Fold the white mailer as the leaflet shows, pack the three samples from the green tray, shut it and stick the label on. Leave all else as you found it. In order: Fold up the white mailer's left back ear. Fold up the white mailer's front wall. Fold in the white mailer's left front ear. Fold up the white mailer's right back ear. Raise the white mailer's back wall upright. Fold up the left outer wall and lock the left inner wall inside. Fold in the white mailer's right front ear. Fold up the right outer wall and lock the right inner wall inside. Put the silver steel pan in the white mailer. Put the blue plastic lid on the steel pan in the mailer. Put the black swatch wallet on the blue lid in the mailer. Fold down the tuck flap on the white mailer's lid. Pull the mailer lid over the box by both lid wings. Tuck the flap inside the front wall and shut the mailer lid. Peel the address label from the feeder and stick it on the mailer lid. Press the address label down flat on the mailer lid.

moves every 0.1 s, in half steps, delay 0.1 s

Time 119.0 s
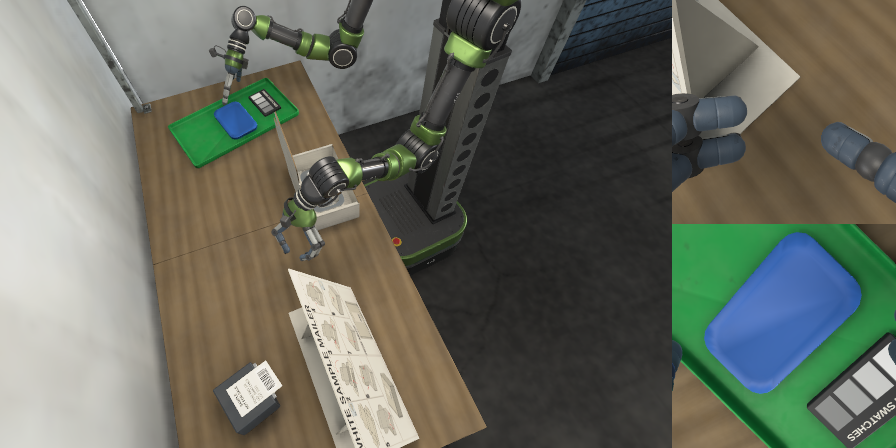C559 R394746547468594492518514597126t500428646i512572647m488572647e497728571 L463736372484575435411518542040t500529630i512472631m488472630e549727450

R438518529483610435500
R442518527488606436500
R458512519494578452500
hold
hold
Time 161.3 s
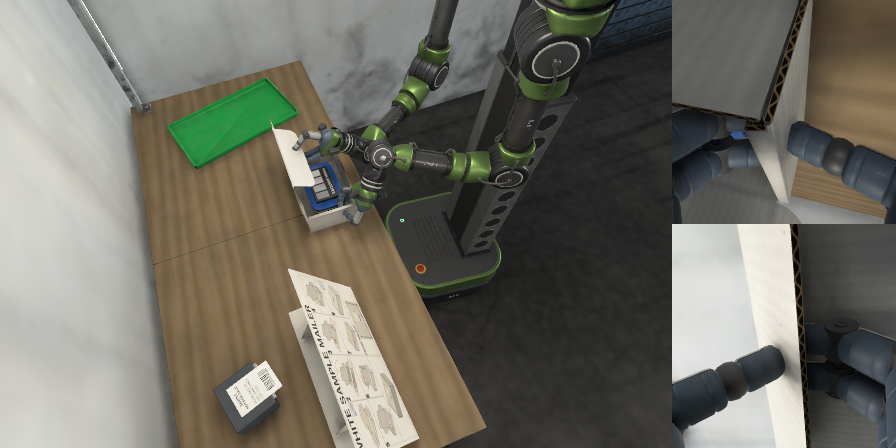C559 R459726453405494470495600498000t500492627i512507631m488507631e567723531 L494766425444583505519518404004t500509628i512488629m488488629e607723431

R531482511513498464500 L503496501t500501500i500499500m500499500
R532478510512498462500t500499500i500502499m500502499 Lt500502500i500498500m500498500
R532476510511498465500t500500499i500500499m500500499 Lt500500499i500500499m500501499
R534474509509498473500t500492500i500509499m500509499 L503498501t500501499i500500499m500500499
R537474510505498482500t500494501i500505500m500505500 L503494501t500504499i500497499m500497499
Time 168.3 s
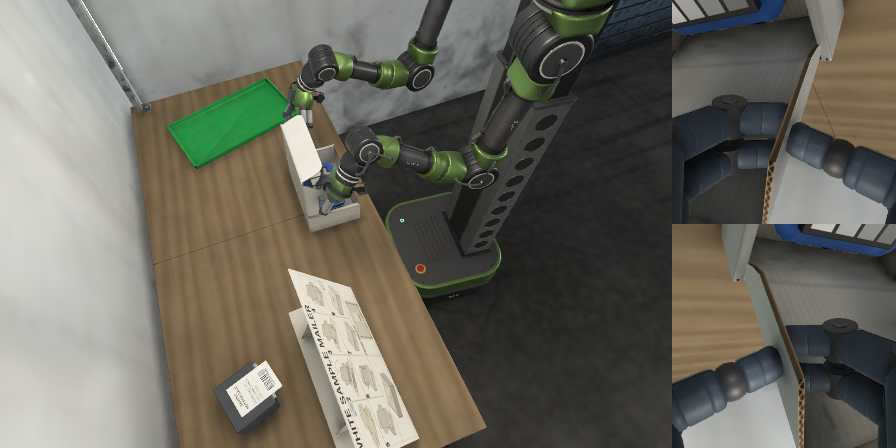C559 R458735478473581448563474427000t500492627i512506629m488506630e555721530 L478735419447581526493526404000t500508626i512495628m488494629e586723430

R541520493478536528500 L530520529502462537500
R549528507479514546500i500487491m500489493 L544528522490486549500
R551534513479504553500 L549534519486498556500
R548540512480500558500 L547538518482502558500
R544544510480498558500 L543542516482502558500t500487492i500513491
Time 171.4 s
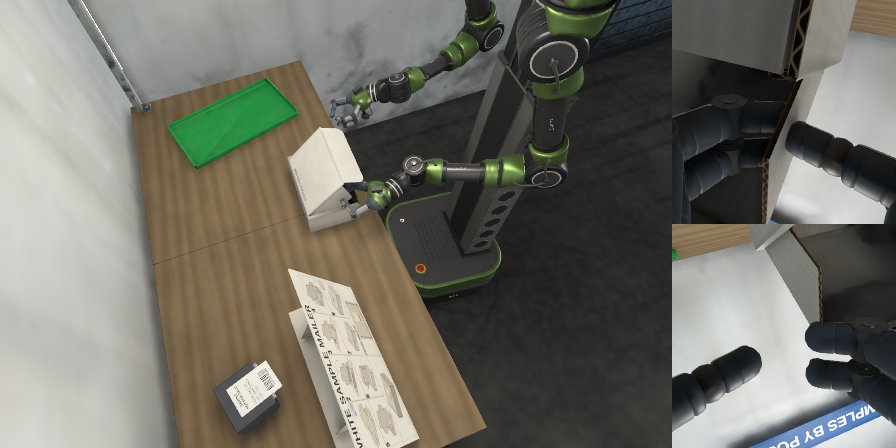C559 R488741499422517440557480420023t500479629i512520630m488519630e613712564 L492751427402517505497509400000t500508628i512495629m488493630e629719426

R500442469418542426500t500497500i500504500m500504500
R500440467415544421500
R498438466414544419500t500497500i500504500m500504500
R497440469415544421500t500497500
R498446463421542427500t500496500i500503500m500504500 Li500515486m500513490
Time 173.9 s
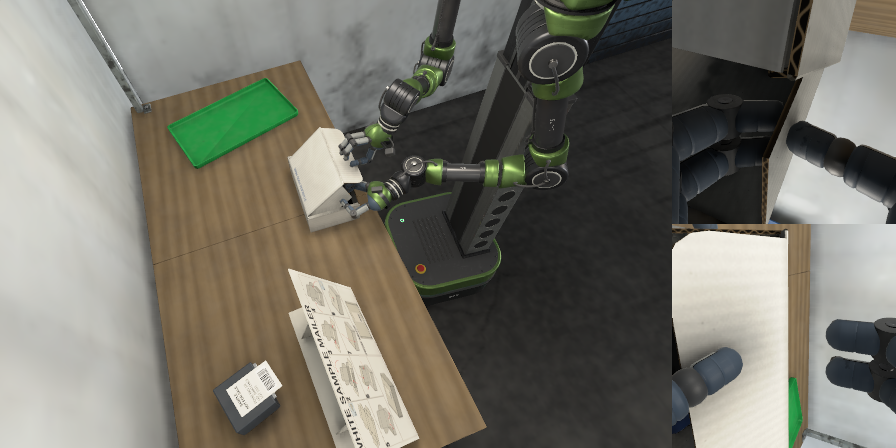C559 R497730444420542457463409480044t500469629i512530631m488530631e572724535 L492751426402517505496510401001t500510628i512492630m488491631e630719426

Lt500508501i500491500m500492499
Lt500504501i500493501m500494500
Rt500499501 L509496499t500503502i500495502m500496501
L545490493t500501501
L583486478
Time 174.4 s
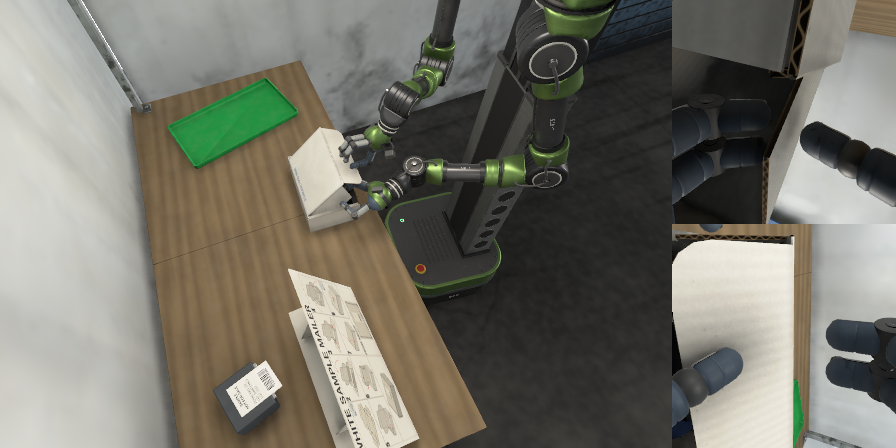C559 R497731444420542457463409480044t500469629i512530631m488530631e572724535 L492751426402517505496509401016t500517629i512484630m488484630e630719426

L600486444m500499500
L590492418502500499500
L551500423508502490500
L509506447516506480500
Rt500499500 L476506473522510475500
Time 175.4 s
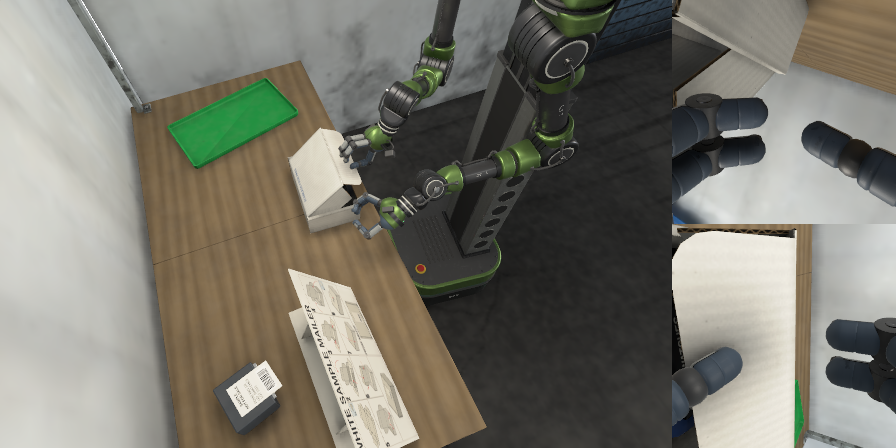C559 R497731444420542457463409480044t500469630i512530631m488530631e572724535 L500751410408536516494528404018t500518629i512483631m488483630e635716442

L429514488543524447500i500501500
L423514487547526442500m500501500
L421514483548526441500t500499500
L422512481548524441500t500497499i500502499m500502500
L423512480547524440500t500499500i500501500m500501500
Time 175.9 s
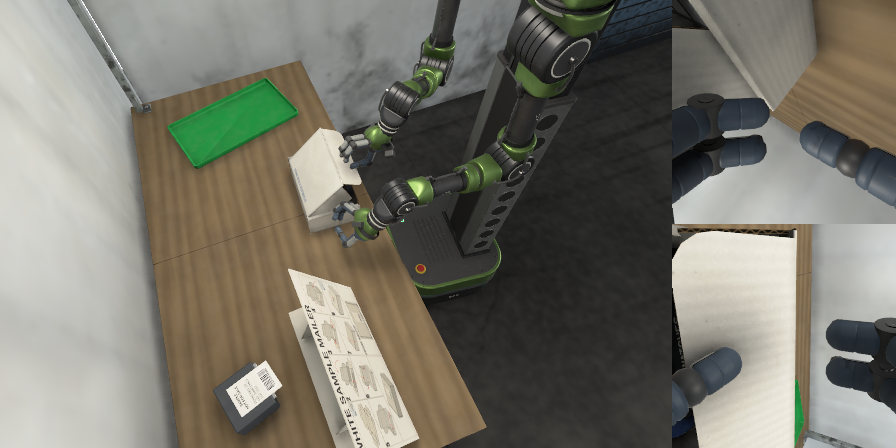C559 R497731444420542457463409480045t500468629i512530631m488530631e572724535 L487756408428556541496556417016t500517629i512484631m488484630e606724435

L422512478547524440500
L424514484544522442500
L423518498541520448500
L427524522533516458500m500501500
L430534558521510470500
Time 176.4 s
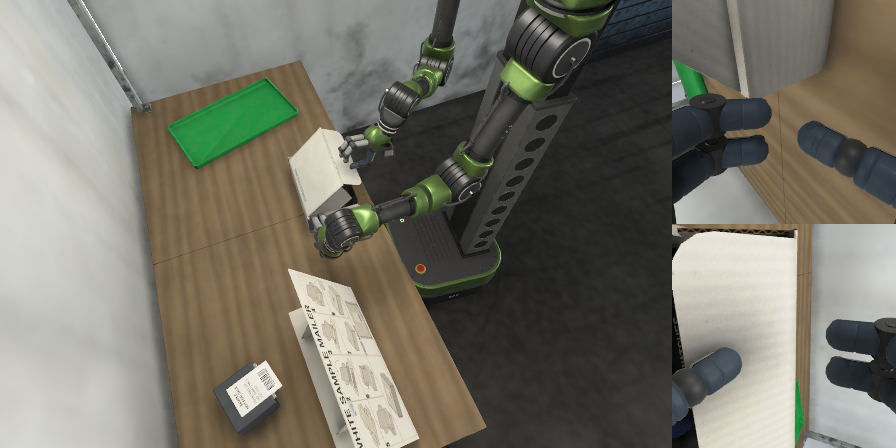C559 R497731443420542457463409480044t500468629i512530631m488530631e572724535 L471760404460560569512578439014t500516629i512485631m488485630e569717416

L440542585512506481500
Rt500499501 L452544596
L468538591
L486526572
R498504501502500496500 L499516550
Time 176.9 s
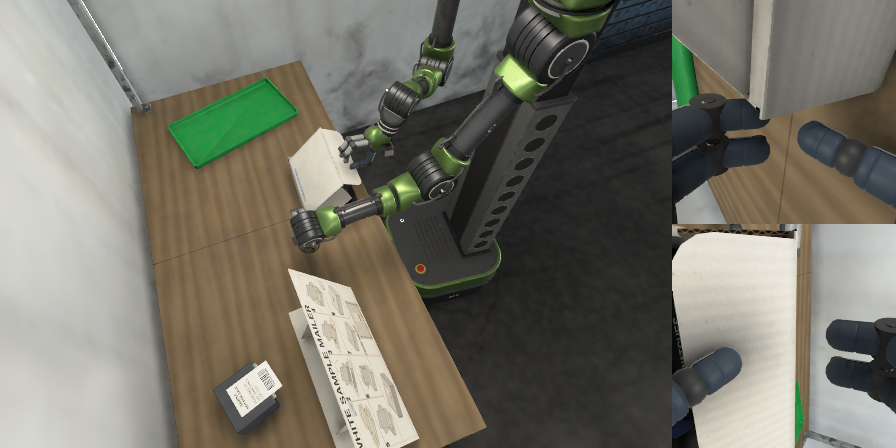C559 R497731443420542457463409480045t500468630i512530631m488530631e572724535 L460767419472557577520582446014t500516629i512485631m488486630e553710415

R489518497506500487500 L506508529
R480532494511500479500
R473542491513500475500t500499500 L503500505i500501500
R473544491508502479500t500501500i500499500m500499500
R473542495497506488500
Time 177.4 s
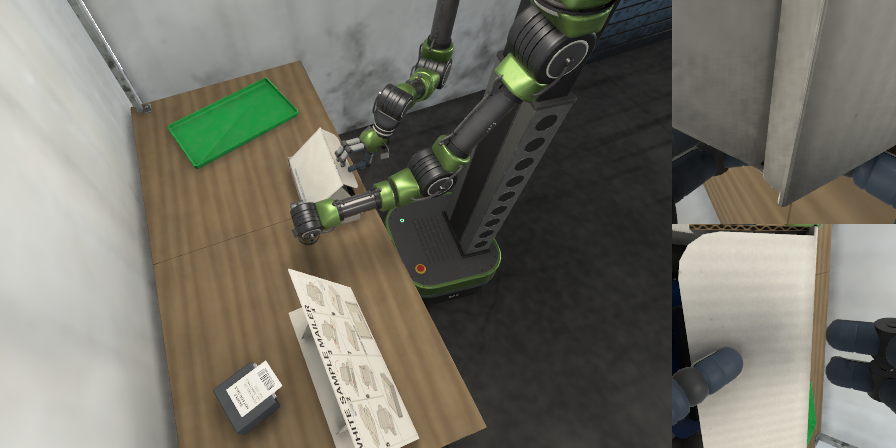C559 R495735443424551459455414476044t500469630i512530631m488530631e569723531 L459769425472557577520582446014t500516629i512485631m488486630e553711417

R478538499485510502500t500501500
R485538502480510517500t500504499i500497500m500497500
R489544505481508526500
R493546504484504531500
R499544506488502529500t500503499m500496499
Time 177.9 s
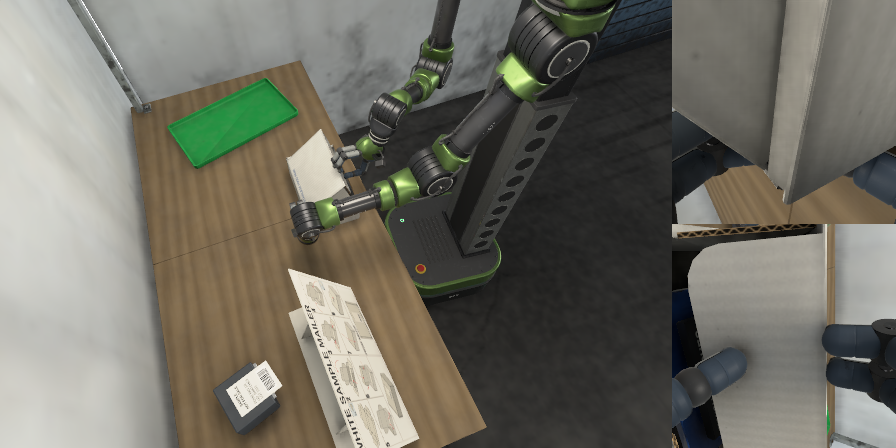C559 R492741442421546459456411484039t500472629i512527625m488529630e571724533 L459769425472557577520582446013t500516629i512486631m488486630e553710417

R503542505492500521500t500503499i500499505
R505538504494500513500t500504499i500499506m500496499
Rt500504499i500499506m500496499 Li500498499
R496516500499500503500t500504499i500499506m500496499
Rt500504499i500499506m500495499
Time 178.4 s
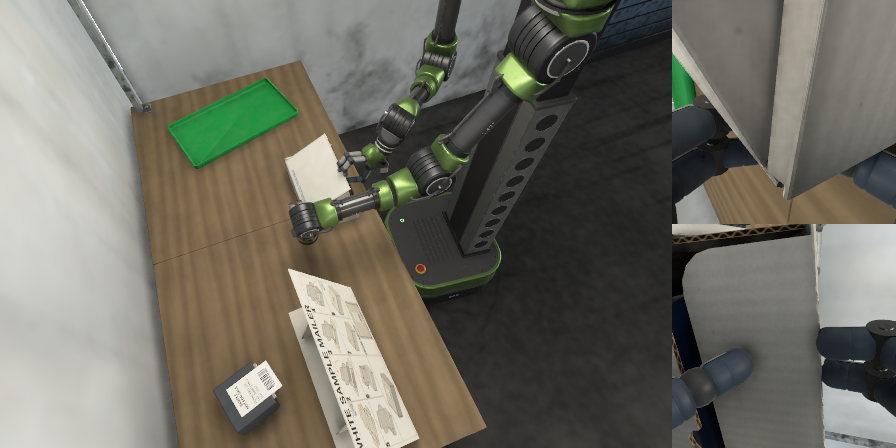C559 R494748443415531457470405491033t500475627i512524623m488526630e575724542 L459769425472557577521582446013t500516629i512486631m488486630e552710417

R492506498t500505499i500498506m500495499
Rt500505499m500495499 Li500498500
R492504498t500505499i500498506m500495499
Rt500506499i500498506m500495499 Li500498501
R492506498504500491500t500504499i500498505
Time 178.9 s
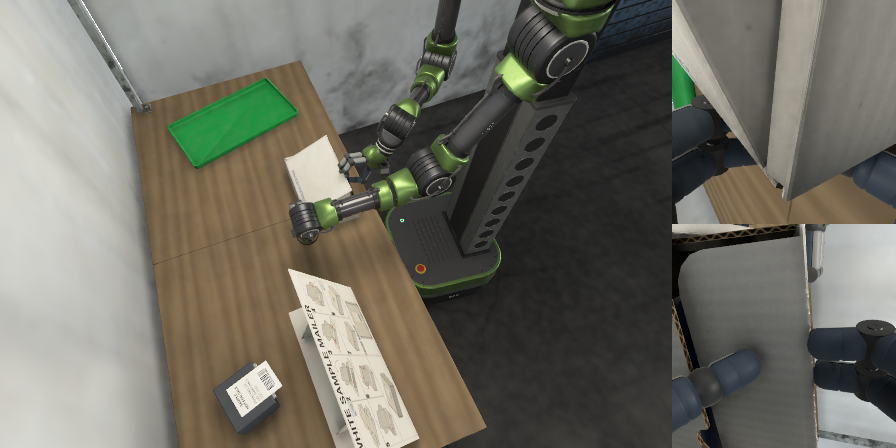C559 R495749443415531457470405490024t500479626i512519623m488522629e576724542 L459769425472557577521582446013t500516629i512486630m488486630e552710417

R494512501511500469500t500500501i500502506m500499500
R498518504519500451500t500493503i500508507m500506501
R501522506519500443500t500490504i500511508m500508502
R503526505516500450500t500488504i500515509m500509502
R506530506510500468500t500491502i500518510m500506501
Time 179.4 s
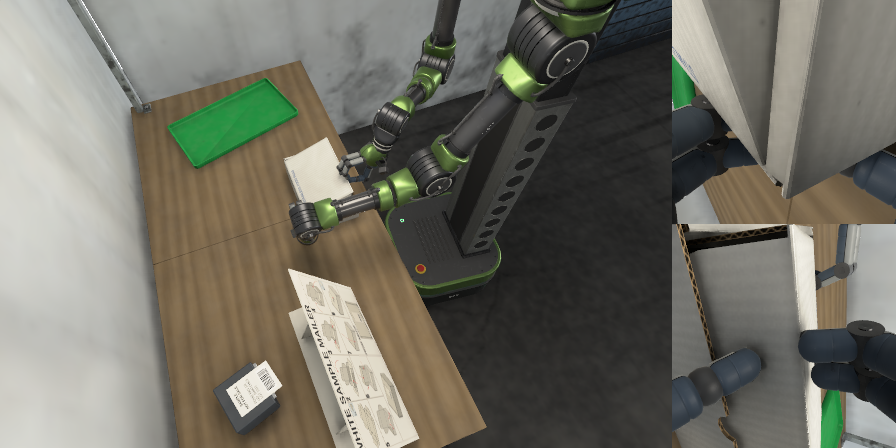C559 R496751444424551460451414484026t500477628i512516622m488523630e573724537 L459769425472557577521582446013t500516629i512486631m488486630e552710417

R506536506i500521511m500504500
R509538504501500494500t500499500i500512505
R510542505501500502500i500499500m500501500 L504498502499500503500
R510546505i500495498m500499500
R508550505t500493504i500494498m500499500
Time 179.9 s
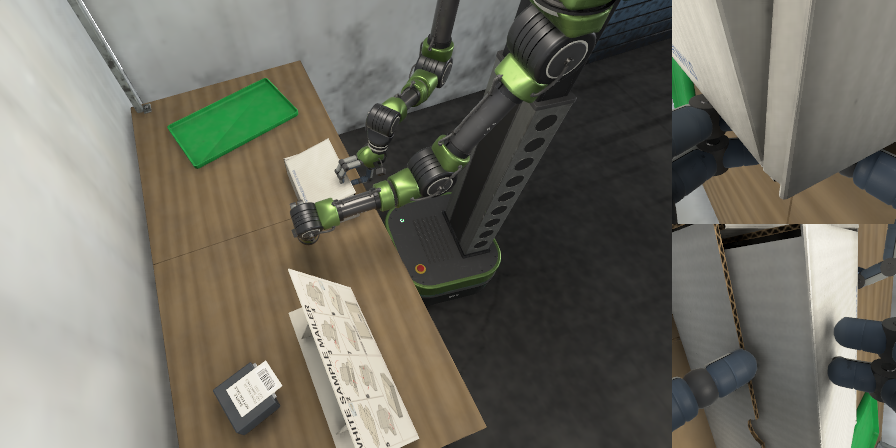C559 R497757444431562462441422480037t500479625i512534632m488531630e571724534 L459769425472557577520582446014t500516629i512485631m488486630e553710417

R506552506501500497500m500499500
R503550505501500494500t500492507i500499499 L497490492i500500501
Rt500494503i500497500m500495500 L485460465
R509496504m500494500 L481424439i500501500
R527460514m500494500 L488394425
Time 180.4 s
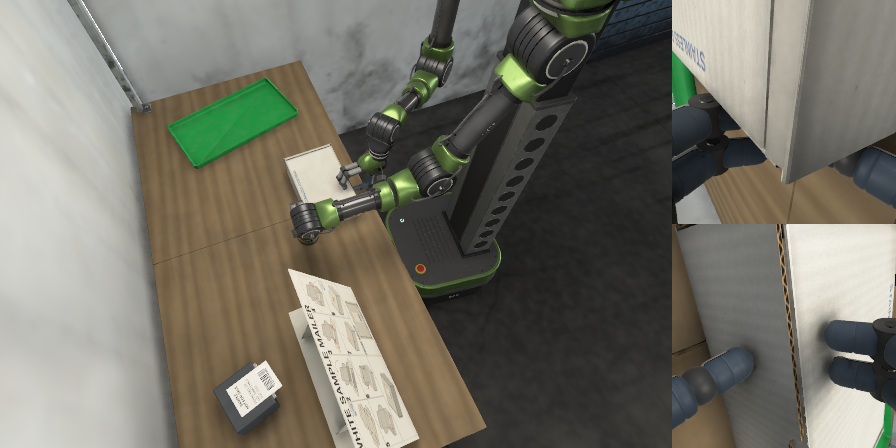C559 R497765445432563463440423480038t500475629i512529630m488531630e571724535 L459768423472557577520582446014t500516629i512484631m488486630e553710417

R544426522m500494499 L501394431
R552402531m500498500 L508422452
R547404534m500501500
R530432526
hold
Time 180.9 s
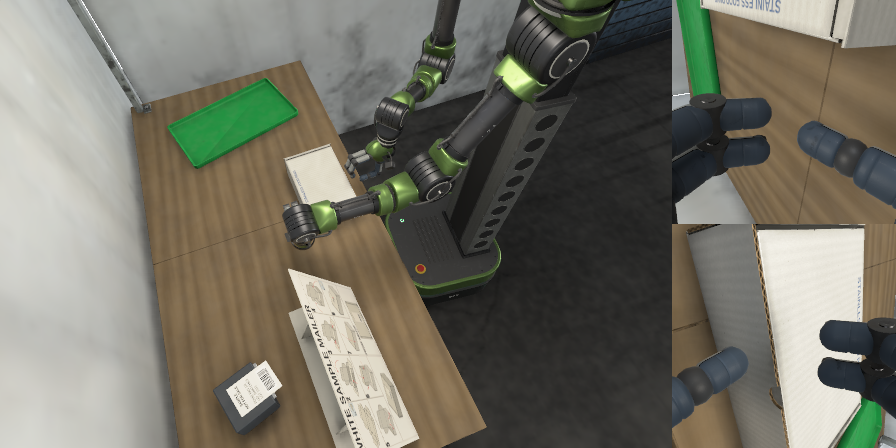C559 R505752449432563462439423480037t500472629i512527631m488526630e574724539 L458751412471557577520582446014t500516629i512485631m488486630e550708412

hold
hold
R503498501
hold
hold
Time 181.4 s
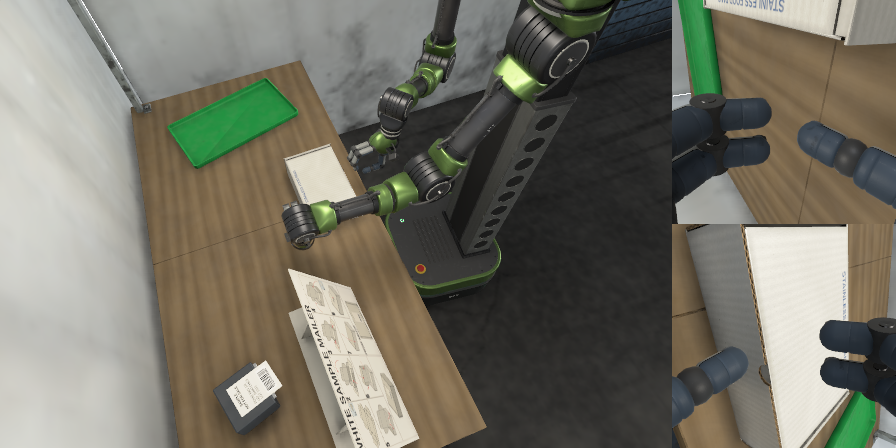C559 R506748451432563462439423480038t500472629i512527631m488527631e575724540 L458751411472557577520582446014t500516629i512485631m488486630e550707411

hold
R502498503 L502498503
hold
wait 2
R476476492 L537496503489494516500
R448450481500498500500 L570494503479490534500
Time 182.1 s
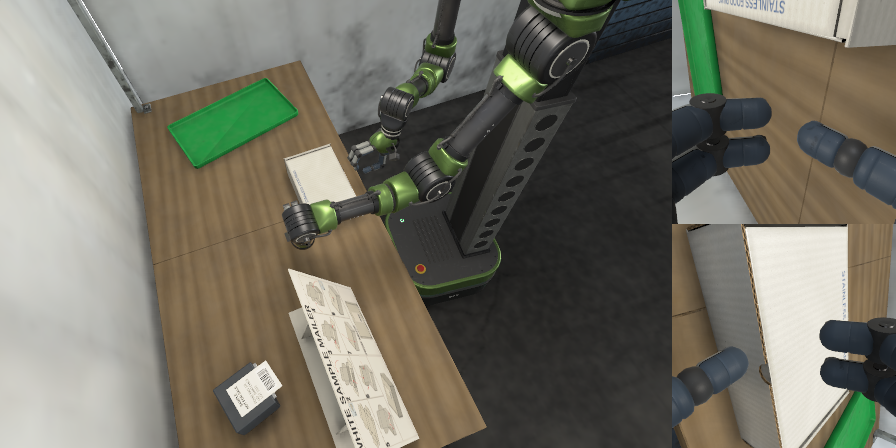C559 R506748451432563462439423480038t500472629i512527631m488527631e575724540 L458751412472557577520582446014t500516629i512485631m488486630e550708411

R423436463499494503500 L605494502468484551500
R409440449499488506500 L623488503462482559500
R401456432495478508500 L634486503459480563500
R395474419493470511500 L637486504459480566500
R393490409492464514500 L614486504466484555500
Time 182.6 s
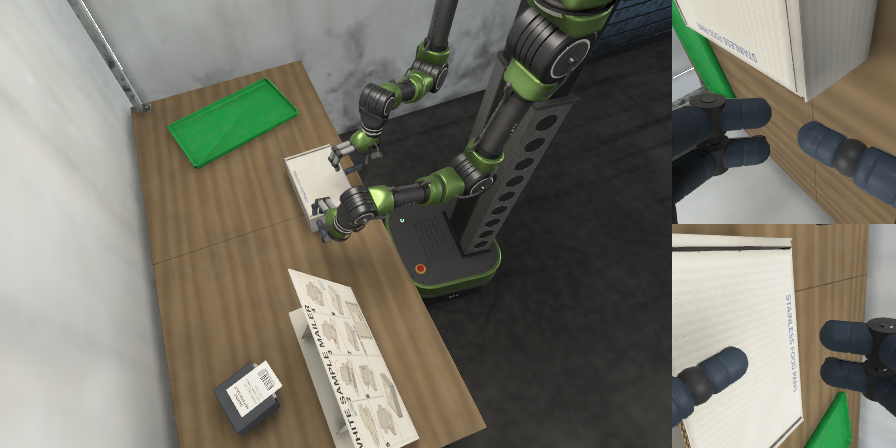C559 R490738441434561456443421476038t500472629i512527631m488527631e566723527 L478750411444558558500571429014t500516629i512485631m488486630e582722424

R393498402491460515500 L573488504477490535500
R391502398491458515500
R391502398489458516500
R390502397489458516500 L503500501499498503500
R394502399489458516500i500501500m500501500
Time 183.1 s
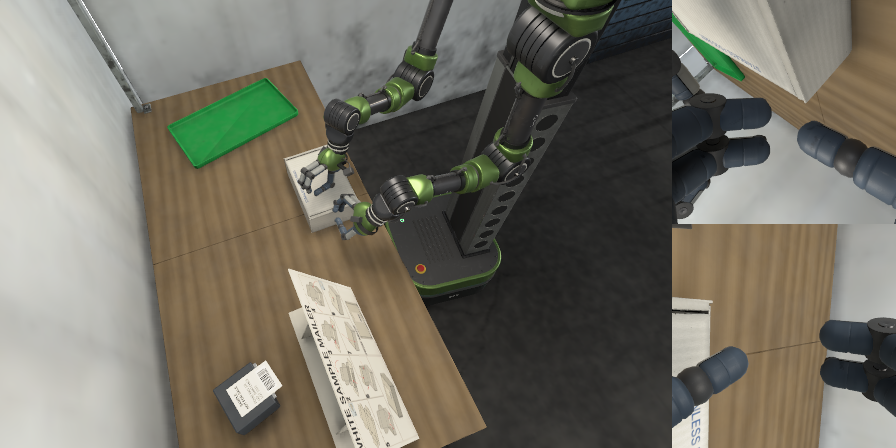C559 R469737421443552436459415468038t500472629i512527631m488527631e551717513 L489749411430553548491560421014t500516629i512485631m488486630e606723435

R396500398492458517500
R397500400492458517500
R400500405491460515500
R407502412491462513500
R418502422491466513500
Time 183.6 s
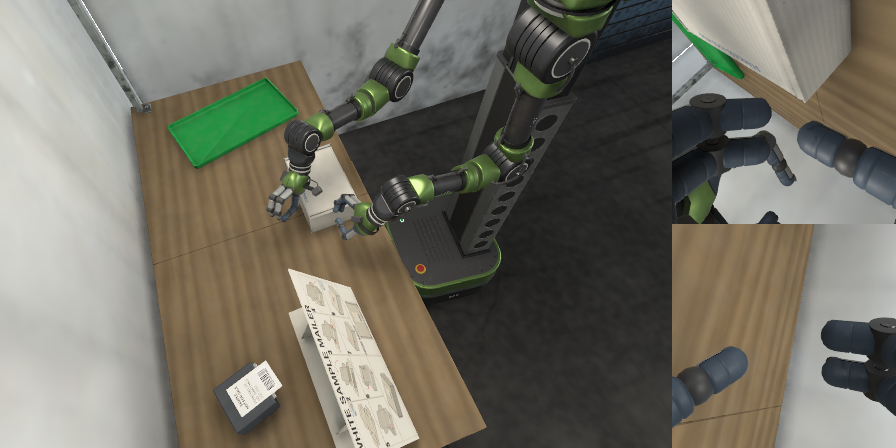C559 R448738400459542419478409464039t500472630i512528631m488528631e532704499 L489749411429552547492560421014t500516629i512485631m488486630e607723436

R443500446
R470498471497488507500
hold
hold
hold
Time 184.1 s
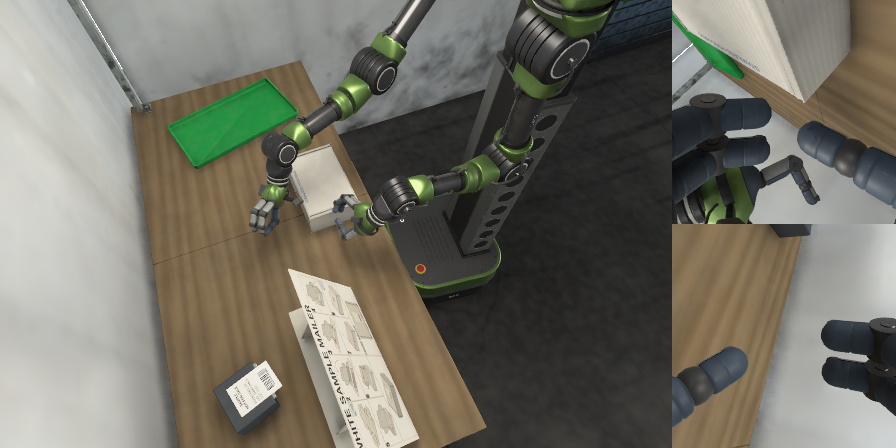C559 R439738390468537413487407465039t500472630i512528631m488528631e519688490 L489749411429552547492560421014t500516629i512485631m488486630e607723436

hold
hold
hold
R501498506
hold
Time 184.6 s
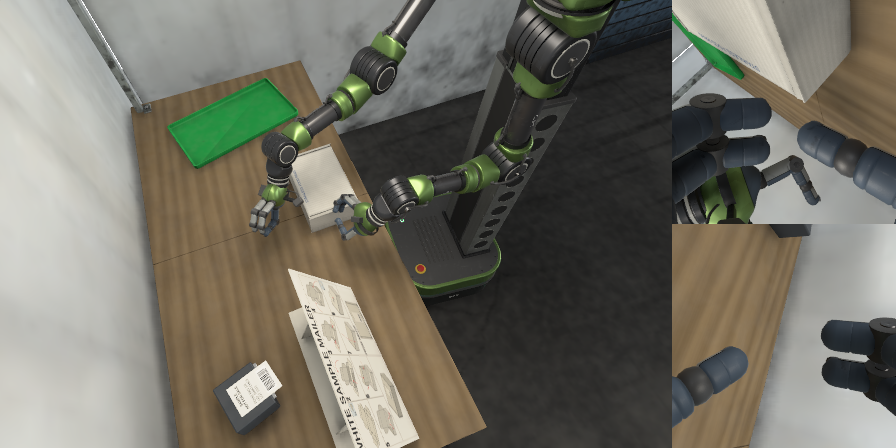C559 R439738390467537413487407465039t500472630i512528631m488528631e519688490 L489749411429552547492560421014t500516629i512485631m488486630e607723436

R501498509 B500500502
R500498512 L502498503
R498498515500502500500 B501501503
R497498518 B501502504
R496498519 B501502505
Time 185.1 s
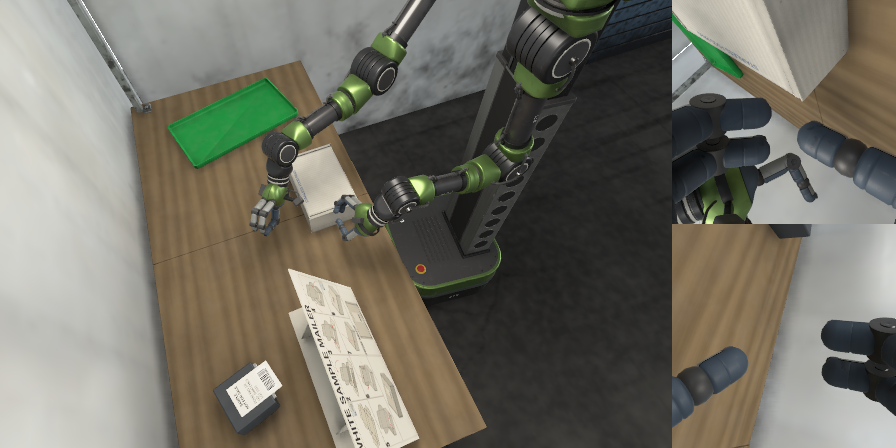C559 R439738391468537413487407465039t500472630i512528631m488528631e519689490 L490749410429552547492560421014t500516629i512485631m488486630e608723435

R495498522500502500500 B501502506
R494498528500504500500 B502502507
R491496531 B502502507
R491498534500504500500 B502502508
R490498537500504500500 B502502509
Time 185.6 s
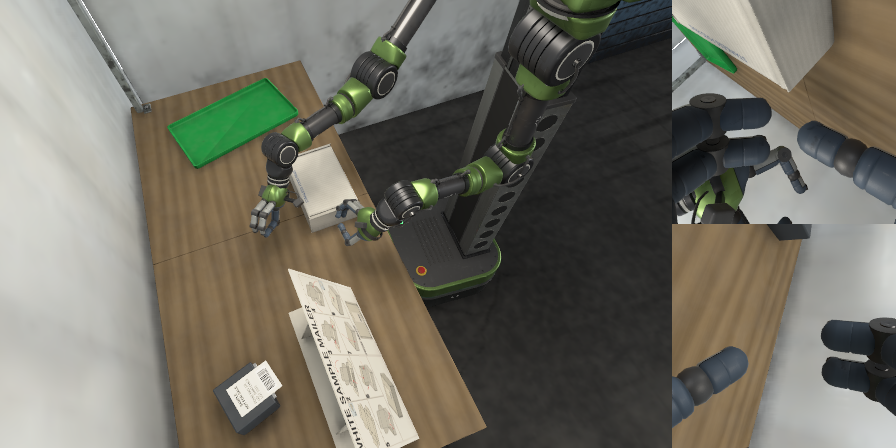C559 R439738390468538413487407465039t500472630i512528631m488528631e519692490 L491749406428552545494560420014t500516629i512485631m488486630e608723434

R491498539500506500500 B502502510
R489498542498506501500 B502503510
R487498546500506500500 B502503511
R486498549500506500500 B503503512
R484498550500506500500 L501498502 B503503513
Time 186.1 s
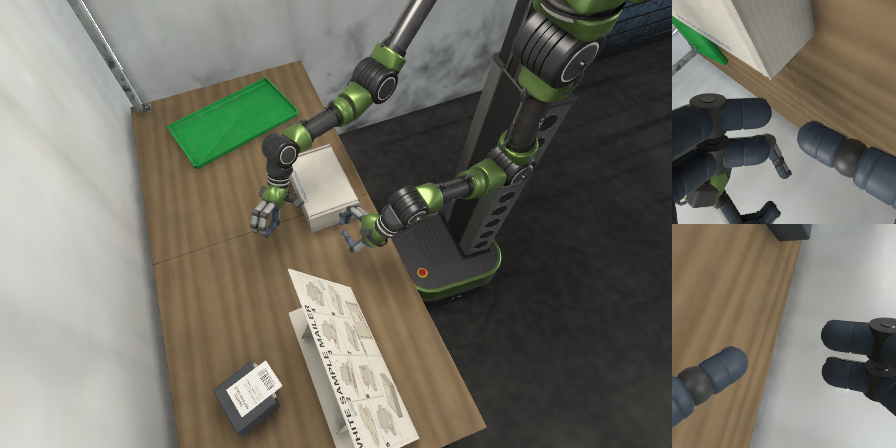C559 R440738389468538413487407465039t500472630i512528631m488528631e520696489 L494749400426552542497560420014t500516629i512485631m488486630e610723433

R483500556500508500500 B503504513
R481498557498508501500 B503504513
R483498560498508501500 B503504514
R483498563500508500500 B503504516
R480498567500508500500 B503504516
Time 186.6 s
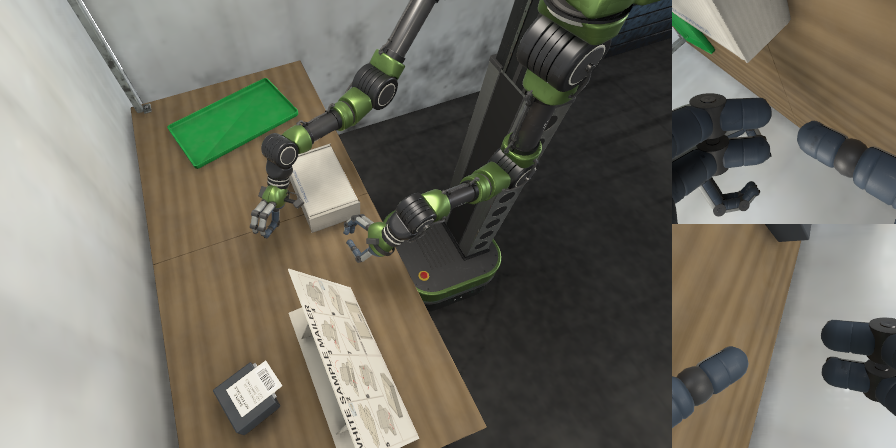C559 R440738389468537413487407465039t500472630i512528631m488528631e520701489 L497749392424552538501560420014t500516629i512485631m488486630e611723431

R479498568500510500500 B504505517
R476498571500510500500 B504505517
R476498571500510500500 B504505518
R477498576500510500500 B504505518
R478498578500510500500 B504505519
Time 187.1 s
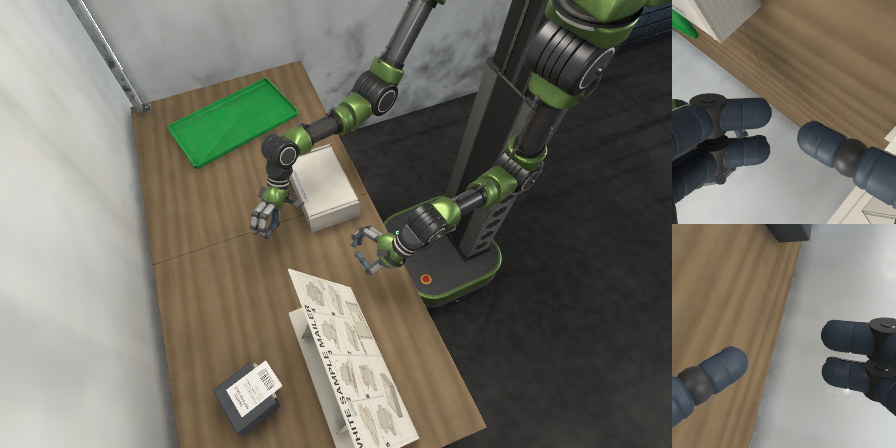C559 R440738388469538413487407465039t500472630i512528631m488528631e520706488 L502749382422552533507560421014t500516629i512485631m488486630e614723428

R477498580500510500500 B504505520
R476498581500510500500 B504505520
R473498585498512501500 B505506520
R473500585498512501500 B505506521
R473500585500512500500 B505506522
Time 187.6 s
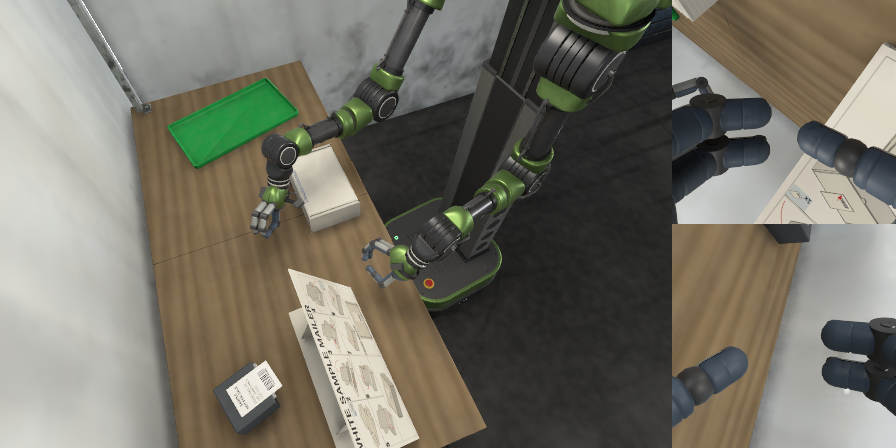C559 R440738388469537413487407465039t500472630i512528631m488528631e521710486 L509748371419552527512560421014t500516629i512485631m488486630e617723426

R473498588500512500500 B505506522
R472498591500512500500 B505506522
R471498594500512500500 B505506523
R471498596500514500500 B505506523
R469498597500514500500 B505506523
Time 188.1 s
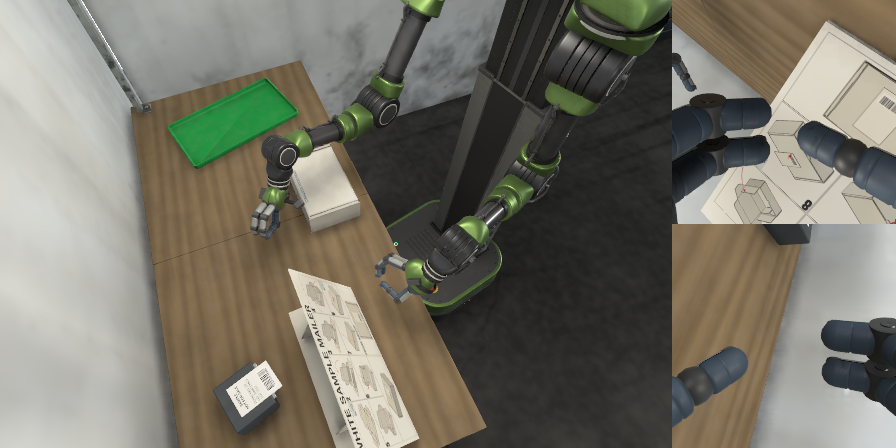C559 R440738388469538413488407465039t500472630i512528631m488528631e522714484 L518748360417552520519560423014t500516629i512485631m488486630e620723423

R471500596500514500500 B505507524
R469498597500514500500 B505507525
R470498599500514500500 B505507524
R468498600500514500500 B505507524
R469498602500512500500 B505507525
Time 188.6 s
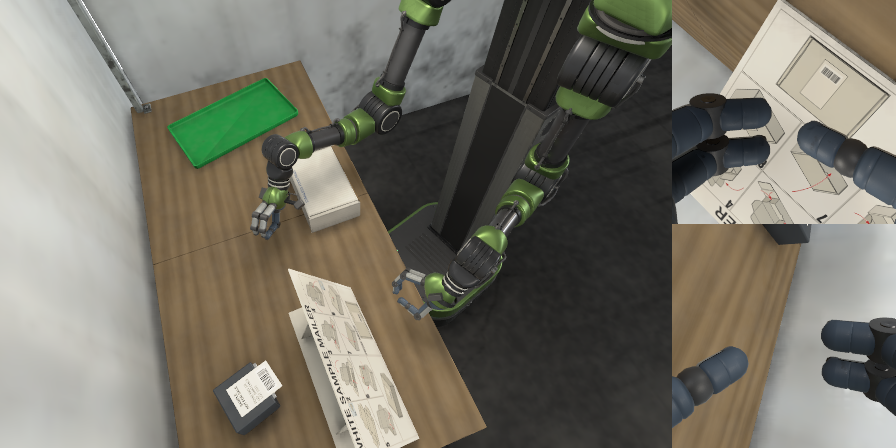C559 R440738388469538413487407465039t500472630i512528631m488528631e524717481 L528749348416552513526560425014t500516629i512485631m488486630e625723420

R468498603500514500500 B505506525
R468498603500514500500 B506506525
R468498603500514500500 B506507525
R468500603500514500500 B506507526
R468500603500514500500 B505507526
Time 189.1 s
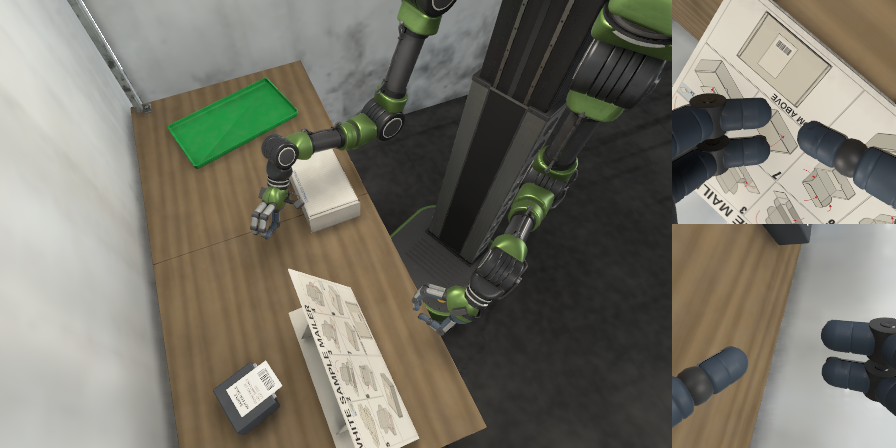C559 R440738388469538413487407465039t500472630i512528631m488528631e526720476 L540748337415552505533560427014t500516629i512485631m488486630e629723418

R469498605499514503500 B505507525
R467498606499514503500 B505507525
R467498606500514500500 B506507526
R466498604500514500500 B506507526
R468500603500514500500 B506507525
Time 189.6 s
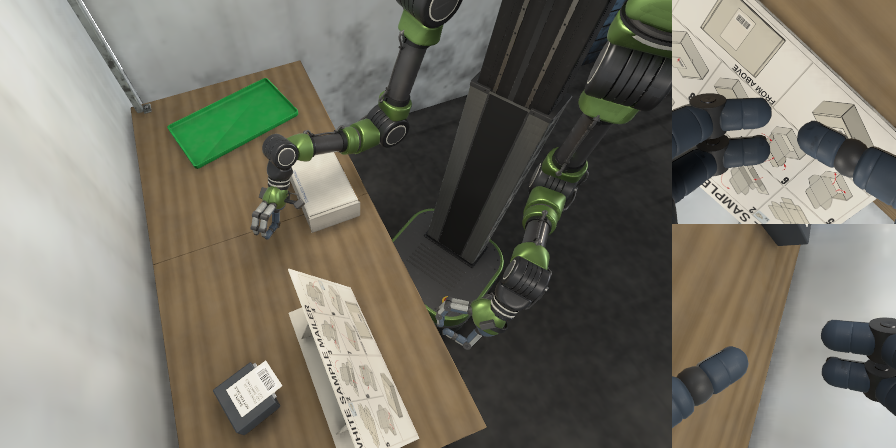C559 R440738388469537412488407465039t500472630i512528631m488528631e529721471 L554748327415552496540560431014t500516629i512485631m488486630e634723416

R468500603500514500500 B505507525
R468498603500516500500 B505507525
R471498604500514500500 B505507525
R469496602500514500500 B506507525
R468498600500514500500 B506507525
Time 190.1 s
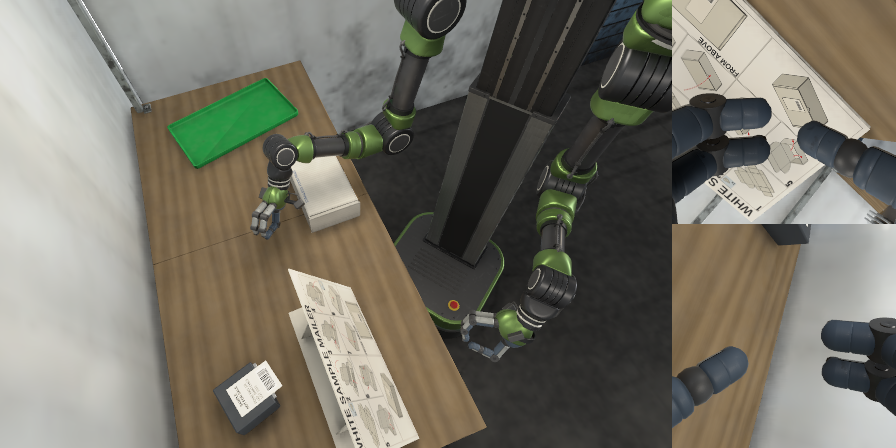C559 R440738388469537412488407465039t500472630i512528631m488528631e531722465 L567748318416552488546560435014t500516629i512485631m488486630e639723415

R468500600500514500500 B505507525
R467500598500514500500 B505507524
R468498600501514502500 B505506524
R470498599500514500500 B505506524
R469500597500514500500 B505506524
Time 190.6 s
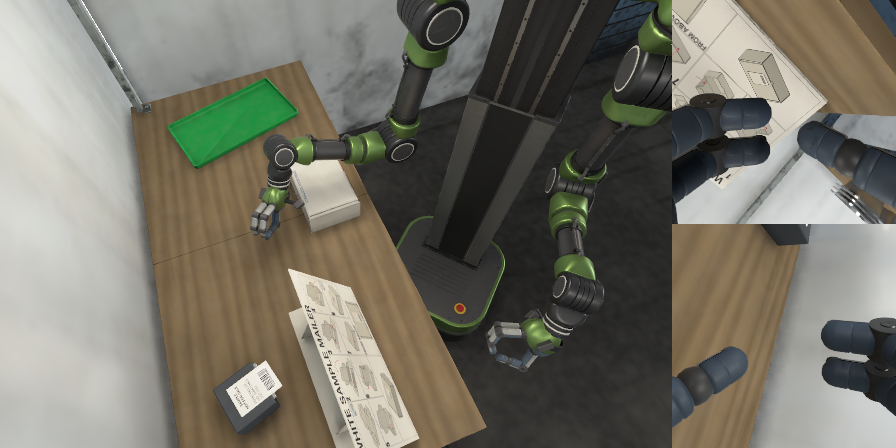C559 R440738388469537412488407465039t500472630i512528631m488528631e534723457 L581748311417552481552560440014t500516629i512485631m488486630e644723414

R471498596500514500500 B505507523
R471498594501514502500 B505506522
R472498591501512502500 B505506522
R472498591500512500500 B505506522
R471498589500512500500 B505506522
